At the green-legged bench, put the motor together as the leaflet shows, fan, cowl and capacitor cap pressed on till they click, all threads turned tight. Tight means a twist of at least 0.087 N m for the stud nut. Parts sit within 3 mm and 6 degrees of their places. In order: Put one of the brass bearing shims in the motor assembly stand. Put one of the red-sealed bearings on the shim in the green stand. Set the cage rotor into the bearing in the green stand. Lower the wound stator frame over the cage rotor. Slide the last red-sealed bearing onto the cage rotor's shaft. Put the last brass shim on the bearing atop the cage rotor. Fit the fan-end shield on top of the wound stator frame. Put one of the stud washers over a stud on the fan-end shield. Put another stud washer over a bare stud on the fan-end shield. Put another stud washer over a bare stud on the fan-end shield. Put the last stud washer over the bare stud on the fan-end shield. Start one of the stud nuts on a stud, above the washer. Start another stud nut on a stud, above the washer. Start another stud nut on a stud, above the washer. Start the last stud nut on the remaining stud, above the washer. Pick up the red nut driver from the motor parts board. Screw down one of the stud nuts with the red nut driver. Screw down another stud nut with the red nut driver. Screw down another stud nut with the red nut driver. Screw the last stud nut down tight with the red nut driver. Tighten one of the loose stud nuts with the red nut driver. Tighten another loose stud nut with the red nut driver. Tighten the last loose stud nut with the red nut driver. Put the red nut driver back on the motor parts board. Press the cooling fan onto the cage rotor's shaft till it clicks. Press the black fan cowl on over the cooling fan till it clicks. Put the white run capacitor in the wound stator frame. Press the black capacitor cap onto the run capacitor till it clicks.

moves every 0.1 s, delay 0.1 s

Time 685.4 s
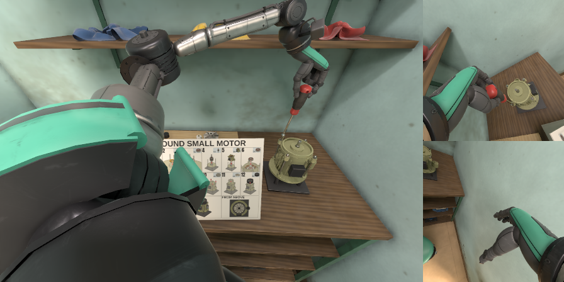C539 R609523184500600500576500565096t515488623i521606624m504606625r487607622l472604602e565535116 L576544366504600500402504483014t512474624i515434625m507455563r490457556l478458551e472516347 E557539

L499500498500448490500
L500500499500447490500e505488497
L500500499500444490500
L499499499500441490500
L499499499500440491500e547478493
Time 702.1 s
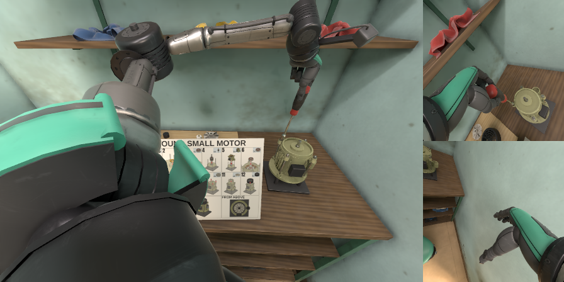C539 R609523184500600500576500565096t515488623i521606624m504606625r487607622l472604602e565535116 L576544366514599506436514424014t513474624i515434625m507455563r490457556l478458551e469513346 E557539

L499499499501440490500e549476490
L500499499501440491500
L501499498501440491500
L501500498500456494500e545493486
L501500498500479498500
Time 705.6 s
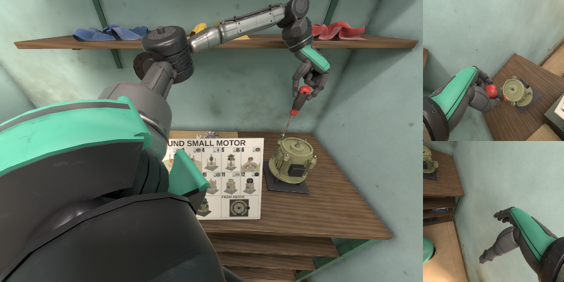C539 R609523184500600500576500565096t515488623i521606624m504606625r487607622l472604602e565535116 L576545366496600502404496529014t511474624i515434625m507455563r490457556l478458551e481514347 E557539

L497497499500457492500
L497498498500452491500
L498498498500449490500e477496497
L499499498500449490500t508462483
L500499499500448490500
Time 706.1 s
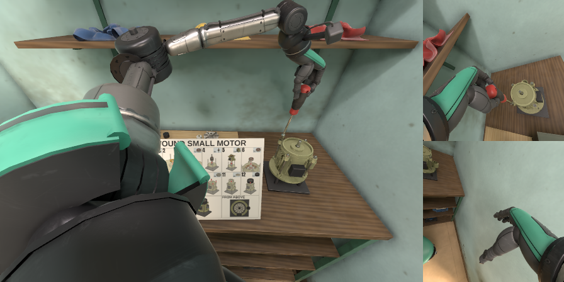C539 R609523184500600500576500565096t515488623i521606624m504606625r487607622l472604602e565535116 L576544366507600502408507462014t511474624i515434625m507455563r490457556l478458551e468515346 E557539

L500500499500445491500e517484497
L499500499500441491500
L499499499501440490500e544476492
L500500499501440490500
L501499499501440490500e560481484
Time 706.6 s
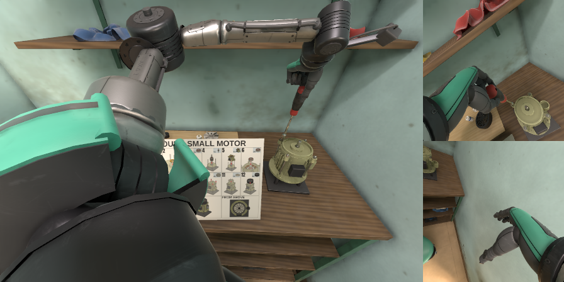C539 R609523184500600500576500565096t515488623i521606624m504606625r487607622l472604602e565535116 L576544366519597516491518402014t511474624i515434625m507455563r490457556l478458551e477507344 E557539

L501500498500445492500
L500499498500465495500
Lt509462483
hold
hold
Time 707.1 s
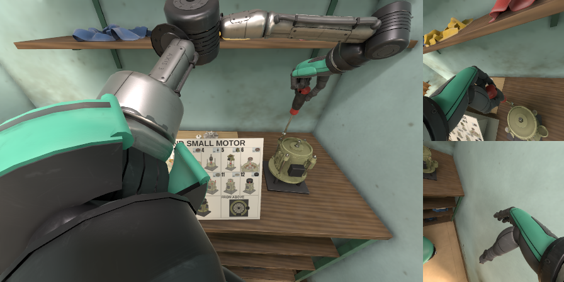C539 R609523184500600500576500565096t515488623i521606624m504606625r487607622l472604602e564535116 L576544366516595527552515416014t511474624i515434625m507455563r490457556l478458551e496502339 E557539

hold
hold
L501502499500504502500
L501505499500510503500
L500506500500516504500
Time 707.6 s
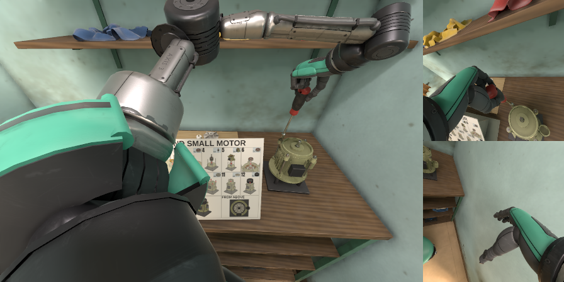C539 R609523184500600500576500565096t515488623i521606624m504606625r487607622l472604602e565535116 L576544365515595526548516414014t513474624i515434625m507455563r490457556l478458551e496502339 E557539

L499505501500518504500
L499503501500518503500
L499503501499518503500
L500503502499518503500
L501503503500518503500
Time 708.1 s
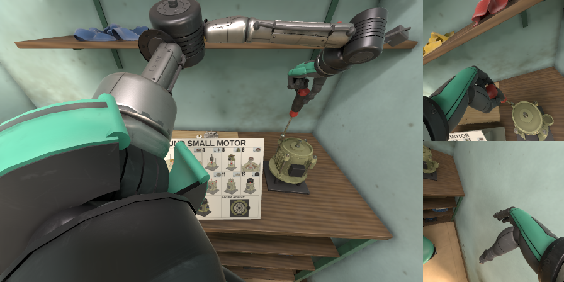C539 R609523184500600500576500565096t515488623i521606624m504606625r487607622l472604602e565535116 L576545366517596521519518403014t514474624i515434625m507455563r490457556l478458551e489504342 E557539

L501503502500518503500
L500504502499519504500
L500504502499519504500
L500504502500518503500
L500504501500518503500
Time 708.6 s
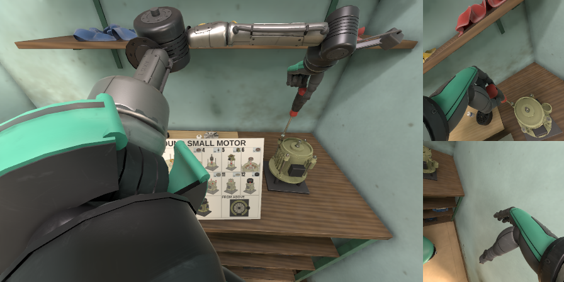C539 R609523184500600500576500565096t515488623i521606624m504606625r487607622l472604602e565535116 L576545366517597516489518402014t514474624i515434625m507455563r490457556l478458551e480507345 E557539

L500504502499518503500
L500504502499518504500
L500504502499518504500
L500504502499518503500
L500504502499518503500
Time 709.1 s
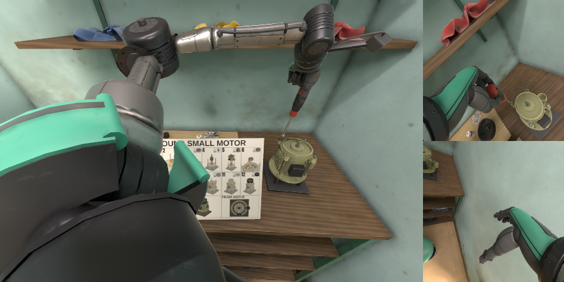C539 R609523184500600500576500565096t515488623i521606624m504606625r487607622l472604602e565535116 L576545366516598511456517412014t514474624i515434625m507455563r490457556l478458551e473511346 E557539

L501504501500519504500t505462483
L501504501500519504500
L501504502499518503500
L500505502499518503500
L500505502499518504500
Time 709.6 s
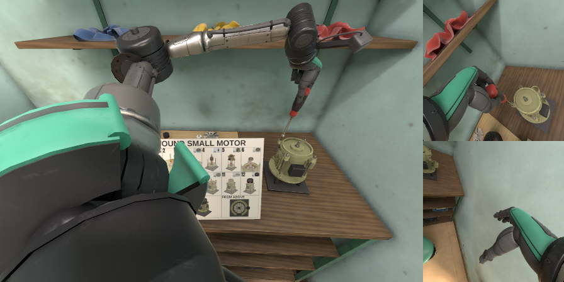C539 R609523184500600500576500565096t515488623i521606624m504606625r487607622l472604602e565535116 L576545366513599507430514431014t514474624i515434625m507455563r490457556l478458551e468515347 E557539

L500504502499518504500
L500504502499518504500
L500504502499518503500
L501504502499518503500
L500504502499518504500
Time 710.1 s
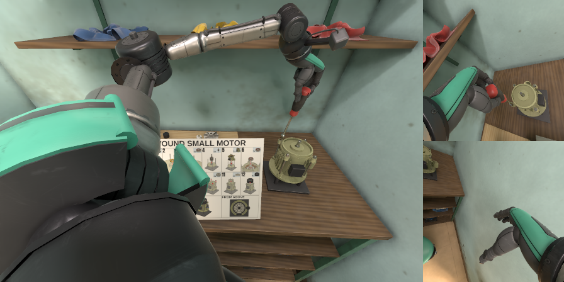C539 R609523184500600500576500565096t515488623i521606624m504606625r487607622l472604602e565535116 L576545366509599504411510456014t514474624i515434625m507455563r490457556l478458551e467517347 E557539

L501504501500519504500
L501504501500519504500t504462483
L501502501499518503500
L500503501499518504500
L500503500499518504500
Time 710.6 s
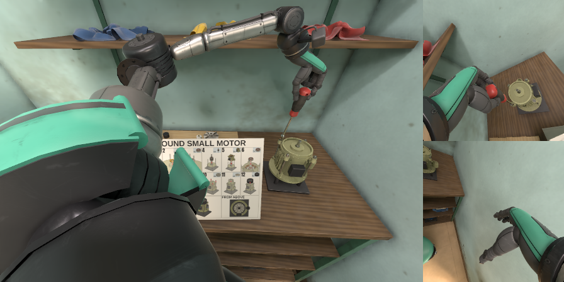C539 R609523184500600500576500565096t515488623i521606624m504606625r487607622l472604602e565535116 L577546366504600501401504487014t513474624i515434625m507455563r490457556l478458551e470518347 E557539

L500503500500518503500
L501503501500518503500
L501503501500518504500
L501503501499518504500
L501503501499518504500
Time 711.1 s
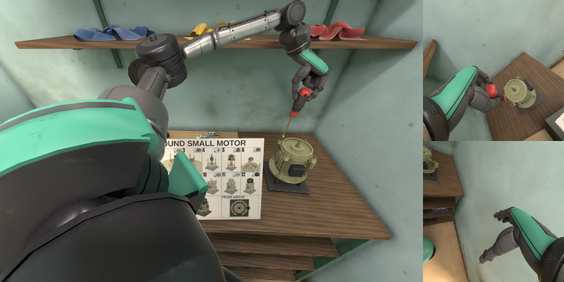C539 R609523184500600500576500565096t515488623i521606624m504606625r487607622l472604602e565535116 L577546366500600502401499515014t513473624i515434625m507455563r490457556l478458551e476518348 E557539

L500503501500514503500
hold
hold
hold
hold
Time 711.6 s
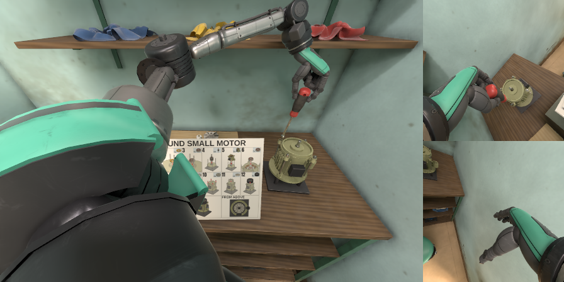C539 R609523184500600500576500565096t515488623i521606624m504606625r487607622l472604602e565535116 L577546366497600502406496534014t512474624i515434625m507455563r490457556l478458551e481518347 E557539

L500495500499498501500
L500491499498494500500
L500490499499480497500
L498493499500464494500
L496497498500453492500
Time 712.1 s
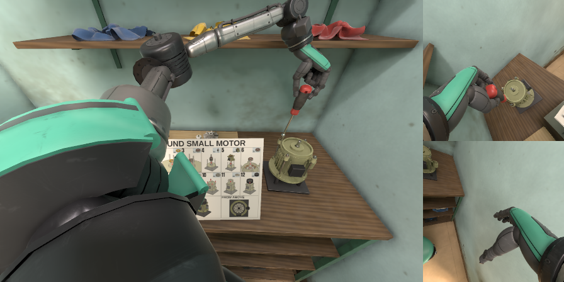C539 R609523184500600500576500565096t515488623i521606624m504606625r487607622l472604602e564535115 L576544366498600500401498516014t511473624i515434625m507455563r490457556l478458551e479517347 E557539

L496499498500449491500e470499498
L498499499500447490500e481495497
L500499499500446490500
L500500499500445490500
L500500498501443490500
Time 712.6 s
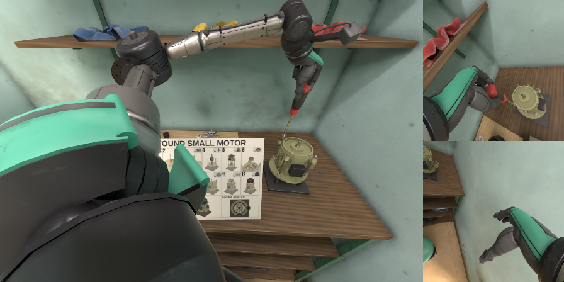C539 R609523184500600500576500565096t515488623i521606624m504606625r487607622l472604602e565535116 L576543366512599503421511439014t511473624i515434625m507455563r490457556l478458551e467516347 E557539

L500500499501441490500e537480496
L500499498500440490500
L500499499500439490500
L500500498500440491500e560483484
L501500498500454494500e546482482
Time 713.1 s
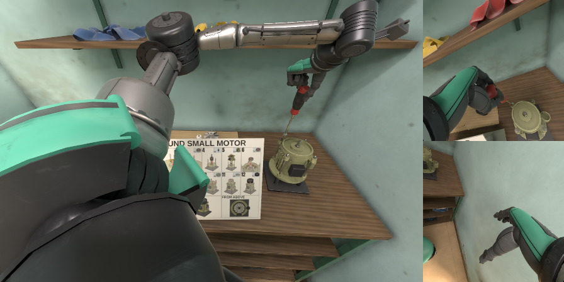C539 R609523184500600500576500565096t515488623i521606624m504606625r487607622l472604602e565535116 L576544366520596521523516404014t511473624i515434625m507455563r490457556l478458551e485509344 E557539

L500499499501477498500t508462484
L499499499500493500500
hold
L498499500
L499499500500500501500
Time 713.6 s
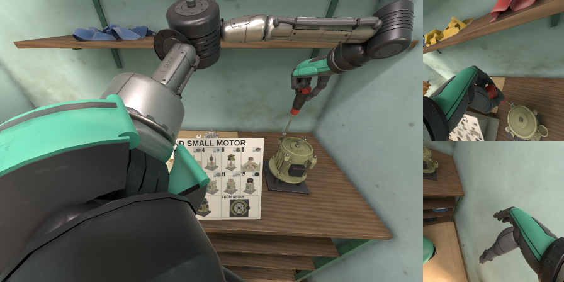C539 R609523184500600500576500565096t515488623i521606624m504606625r487607622l472604602e565535116 L576543365516595527552515416014t512473624i515434625m507455563r490457556l478458551e497504340 E557539

L499498500499500502500e501494497
Le501492496
hold
hold
hold
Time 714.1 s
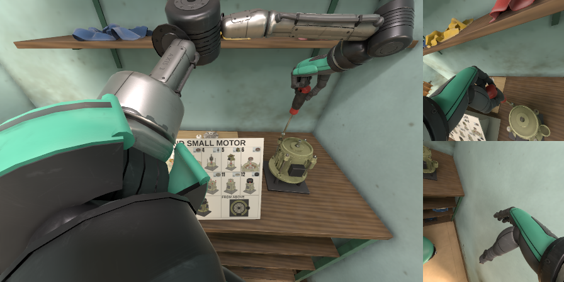C539 R609523184500600500576500565096t515488623i521606624m504606625r487607622l472604602e565535116 L575543365514596526552515416014t512473624i515434625m507455563r490457556l478458551e497502339 E557539

hold
hold
hold
L500502500501504501500
L500507500501511502500
L500508501501516503500
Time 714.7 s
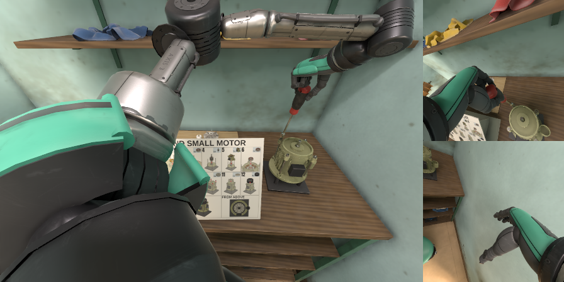C539 R609523184500600500576500565096t515488623i521606624m504606625r487607622l472604602e565535116 L575543365514596526550515415014t512473624i515434625m507455563r490457556l478458551e497503339 E557539

L499506501500518503500
L499504501500518503500
L500504501500518503500
L501503502500518503500
L501501503500518503500
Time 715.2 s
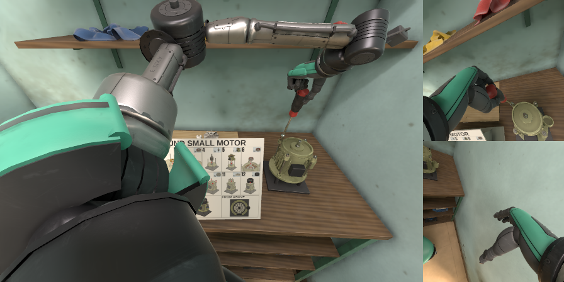C539 R609523184500600500576500565096t515488623i521606624m504606625r487607622l472604602e565535116 L576546366517596522522518404014t512474624i515434625m507455563r490457556l478458551e489505342 E557539

L500502502499518503500
L500502501499518503500
L499502501500518503500
L500503501500518503500
L500503501500518503500
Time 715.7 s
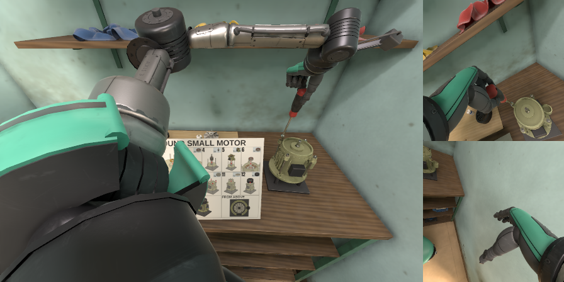C539 R609523184500600500576500565096t515488623i521606624m504606625r487607622l472604602e565535116 L576546366517597517490519402014t513473624i515434625m507455563r490457556l478458551e480508345 E557539

L501503501500518503500
L500503502500519503500
L500503502499519503500
L500503502499518504500
L501504501499518504500
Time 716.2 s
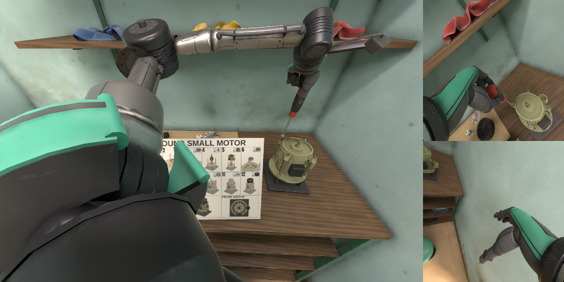C539 R609523184500600500576500565096t515488623i521606624m504606625r487607622l472604602e565535116 L576546366517598512458518411014t513474624i515434625m507455563r490457556l478458551e472512346 E557539

L501504501500518503500
L501504501500518503500
L500504502499518503500
L500504502499518504500
L500504502499518504500
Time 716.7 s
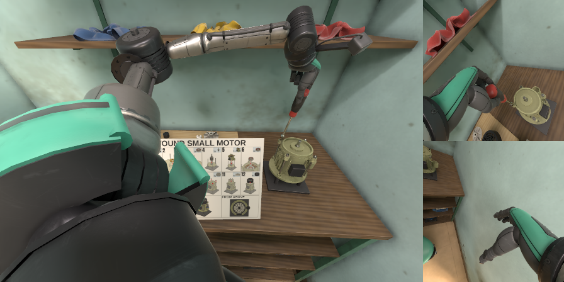C539 R609523184500600500576500565096t515488623i521606624m504606625r487607622l472604602e565535116 L576546366514599508432515429014t513474624i515434625m507455563r490457556l478458551e468515347 E557539

L501504502499518503500
L501504501499518503500
L501504501499518504500
L500504502499518504500t506461483i507539481
L501503502499518504500
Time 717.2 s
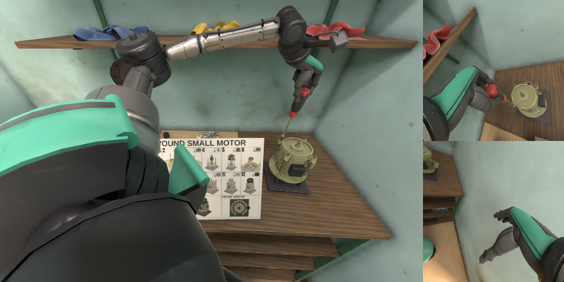C539 R609523184500600500576500565096t515488623i521606624m504606625r487607622l472604602e565535116 L576546366511599504414511451012t513472624i516436625m507455563r490457556l478458551e467517347 E557539

L501503501499518503500
L501504501499518503500
L500504501500518504500
L500504501500519504500
L501504501499519504500
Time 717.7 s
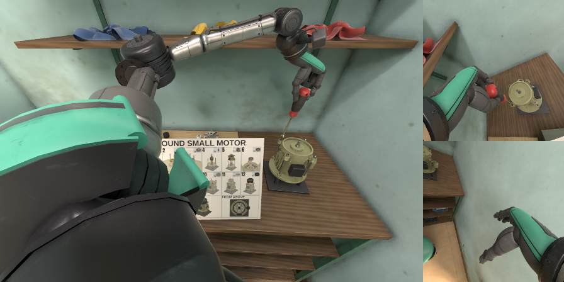C539 R609523184500600500576500565096t515488623i521606624m504606625r487607622l472604602e565535116 L576546366505600502402506483013t513473624i516435625m507455563r490457556l478458551e469518347 E557539

L501504501499518504500
L501504501500518504500
L501504501500518504500
L501503501499518504500
L501503500499518504500
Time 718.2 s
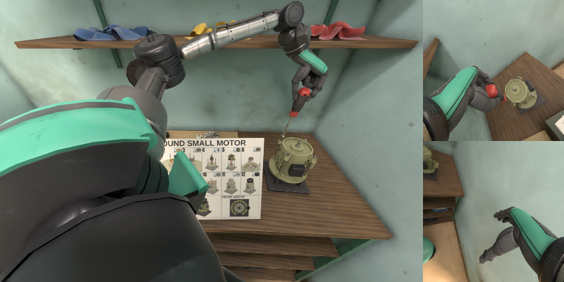C539 R609523184500600500576500565096t515488623i521606624m504606625r487607622l472604602e565535116 L576546366500600502401500515012t513472624i516436625m507455563r490457556l478458551e476518348 E557539

L500503500499514503500
hold
L500503500500502501500t507462483
hold
L500500500500500500500
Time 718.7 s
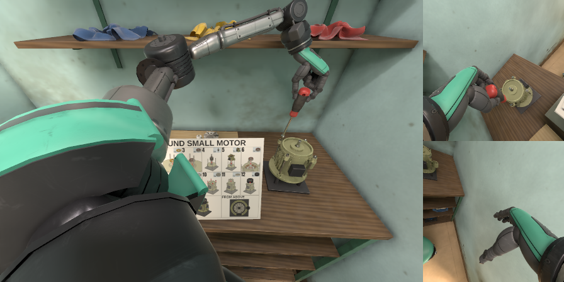C539 R609523184500600500576500565096t515488623i521606624m504606625r487607622l472604602e565535116 L576546366497600501406497533011t512472624i516437625m507455563r490457556l478458551e481518347 E557539

L500497500499499500500
L500492500499497501500
L500490500499486499500
L499491498500471495500
L497496498500458492500
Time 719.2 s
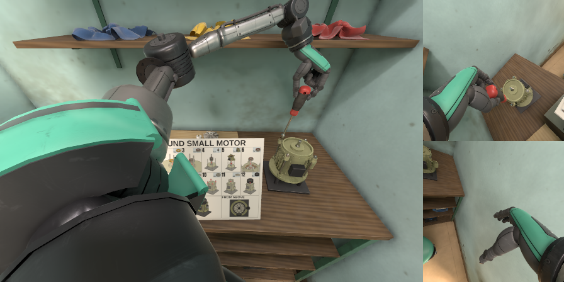C539 R609523184500600500576500565096t515488623i521606624m504606625r487607622l472604602e565534115 L576544366497600500404497526011t512472624i516437625m507455563r490457556l478458551e480517347 E557539

L497498498500451491500
L498499499500447490500e477495497
L499500499500446490500
L500500499500445490500
L500500499500443490500
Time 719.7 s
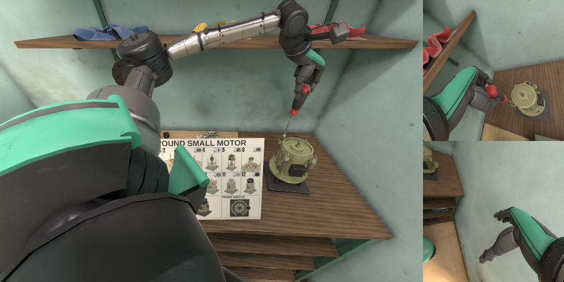C539 R609522184500600500576500565096t515488623i521606624m504606625r487607622l472604602e565535116 L576543366510600502412510454012t512473624i516436625m507455563r490457556l478458551e467517347 E557539

L500500499500441490500
L499500498500440490500e545479494
L500500498500440491500
L500500499501440491500t509460482i507539481e559482486
L501500498500447493500e554483482
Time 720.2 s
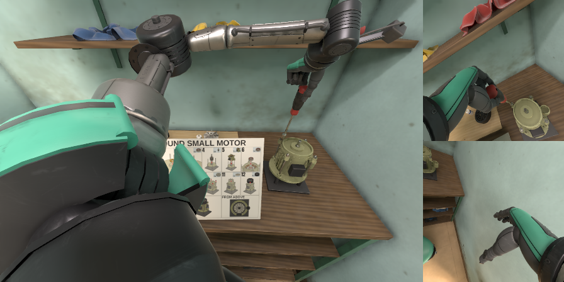C539 R609522184500600500576500565096t515488623i521606624m504606625r487607622l472604602e565535116 L576543366520596518504517402014t512473624i516434626m507455563r490457556l478458551e483509345 E557539

L500499498500467496500
hold
hold
hold
Lt504460482i508540480
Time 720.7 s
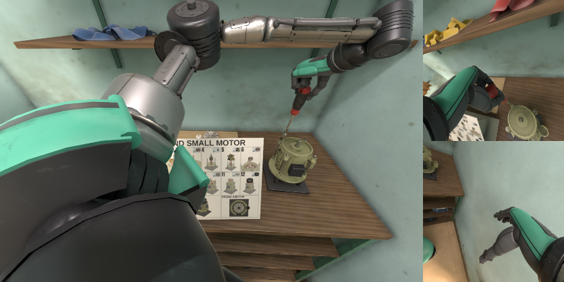C539 R609523184500600500576500565096t515488623i521606624m504606625r487607622l472604602e565534116 L576543365516595527552515416014t515473624i515434626m507455563r490457556l478458551e497505340 E557539

hold
L502499500501499501500e503495497
L502498500502497502500e507492494
hold
L500500500501499502500e503494496
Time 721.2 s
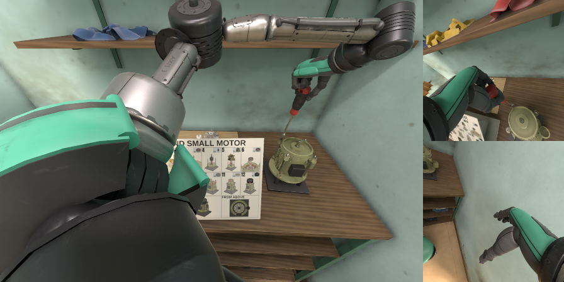C539 R609523184500600500576500565096t515488623i521606624m504606625r487607622l472604602e565535116 L576543365514595528553517417014t515473624i515434626m507455563r490457556l478458551e498504339 E557539

L499500500500500501500e501495497
Le500496498
hold
Lt504460483
hold
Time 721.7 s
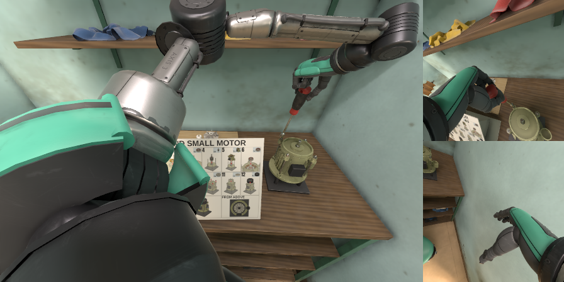C539 R609523184500600500576500565096t515488623i521606624m504606625r487607622l472604602e565535116 L576543365512595528553518417014t515473624i515434626m507455563r490457556l478458551e499502338 E557539

L500503500500505500500
L499506500500512501500
L499507500499517502500
L499506502499518503500
L499505503499518504500
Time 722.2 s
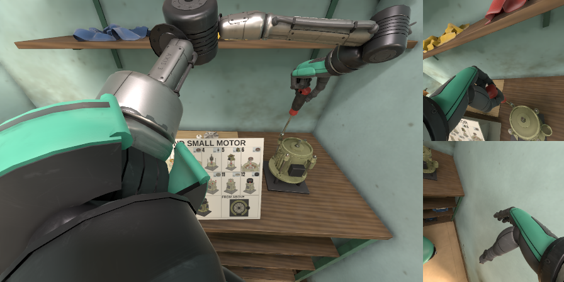C539 R609523184500600500576500565096t515488623i521606624m504606625r487607622l472604602e565535116 L576544365515595527544519412014t514473624i515434626m507455563r490457556l478458551e495502340 E557539

L500504504500518504500
L501500503500518503500
L500501501500518503500
L499501500500518503500
L499501500500518502500
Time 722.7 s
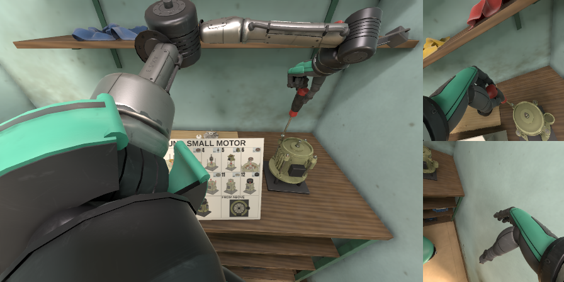C539 R609523184500600500576500565096t515488623i521606624m504606625r487607622l472604602e565535115 L576545366517596521511520403014t513474624i515434626m507455563r490457556l478458551e486505342 E557539

L500502500500518502500
L500503501500518503500t504460482i508541479
L500504502500518504500
L500504502500518503500
L500503501500518503500
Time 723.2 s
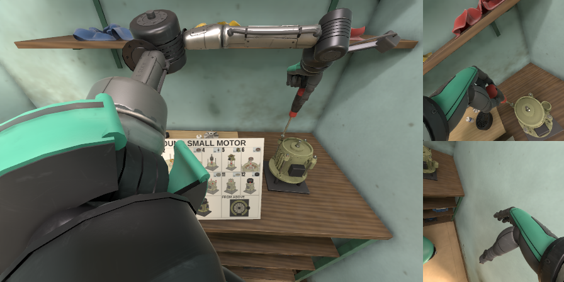C539 R609523184500600500576500565096t515488623i521606624m504606625r487607622l472604602e565535116 L576546366518597517482520404014t513473624i515434626m507455563r490457556l478458551e477509345 E557539

L500503501500518503500
L500504502500518503500
L500504502500518503500
L501504501500518504500
L501504501499518504500t509461483
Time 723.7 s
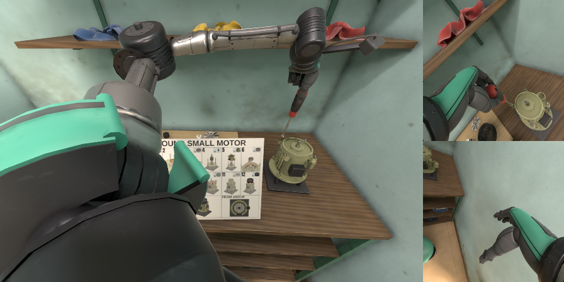C539 R609523184500600500576500565096t515488623i521606624m504606625r487607622l472604602e565535116 L576546366517598511448519416014t510473624i515434626m507455563r490457556l478458551e470513346 E557539

L501504502499517503500
L500504502500517503500
L500504502500518504500
L500504502499518504500
L501504501499518503500
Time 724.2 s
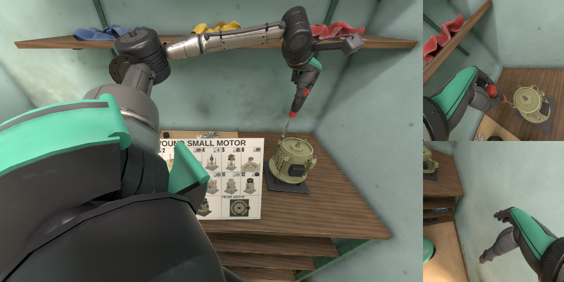C539 R609523184500600500576500565096t515488623i521606624m504606625r487607622l472604602e565535116 L576546366514599507424515437011t512472624i515436625m507455563r490457556l478458551e467516347 E557539

L501505501500518503500
L500504501500518503500i507537481
L500504502499518504500
L500504502499518504500
L501504501499518504500t507462483i507537481
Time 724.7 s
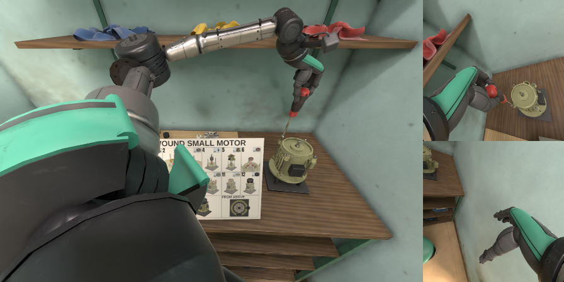C539 R609523184500600500576500565096t515488623i521606624m504606625r487607622l472604602e565535116 L576546366510599504408511464010t512471624i516438625m507455563r490457556l478458551e466517347 E557539

L501504501499518504500
L501504500499518504500
L501504501500518504500
L501504501500518504500
L501504501499518504500
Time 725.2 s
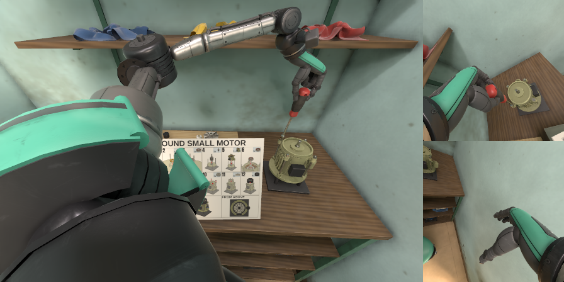C539 R609523184500600500576500565096t515488623i521606624m504606625r487607622l472604602e565535116 L577546367505600502400505494010t512471624i516437625m507455563r490457556l478458551e471518348 E557539

L501504501499518504500
L501504501499518504500
L500504501499518504500
L500504500499513503500
hold
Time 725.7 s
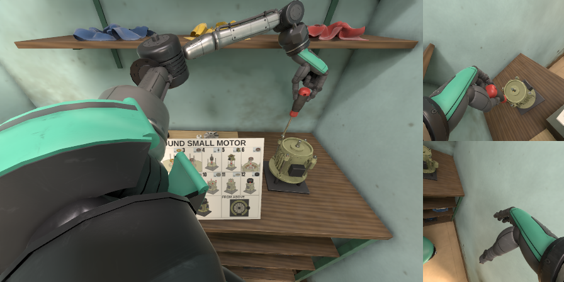C539 R609523184500600500576500565096t515488623i521606624m504606625r487607622l472604602e565535116 L577546367500600501403500522010t512471624i516437626m507455563r490457556l478458551e478518348 E557539

hold
hold
hold
hold
hold
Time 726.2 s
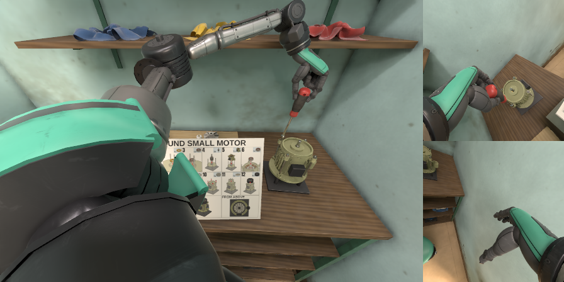C539 R609523184500600500576500565096t515488623i521606624m504606625r487607622l472604602e565535116 L577546366499600501405499530010t512471624i516437626m507455563r490457556l478458551e480518348 E557539

L500496500500498501500
L500492500500494500500
L500492499500480497500
L498494499500465494500
L497497498500455492500
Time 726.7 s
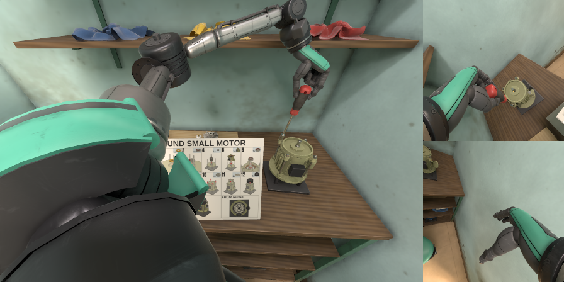C539 R609523184500600500576500565096t515488623i521606624m504606625r487607622l472604602e565535115 L576545366500600501402500519012t512472624i516436626m507455563r490457556l478458551e477517347 E557539

L497498498500451491500e473497497
L498499498500449490500t507460482i507540479
L499500499500447490500
L500500499500445491500
L501501499500443490500
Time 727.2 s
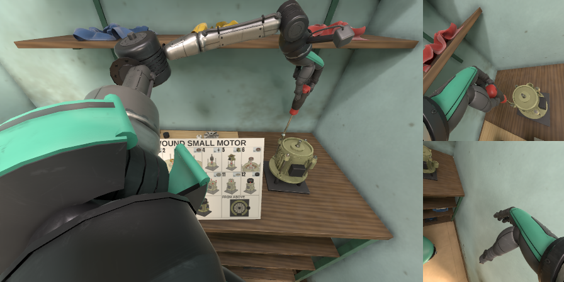C539 R609522184500600500576500565096t515488623i521606624m504606625r487607622l472604602e565535116 L576544366513599505422514439013t511473624i516435626m507455563r490457556l478458551e467516347 E557539

L500500499500442490500e540478495
L500500499500441490500
L500498499500440491500
L501501498500440491500e562484483
L501500498500453493500e549484482
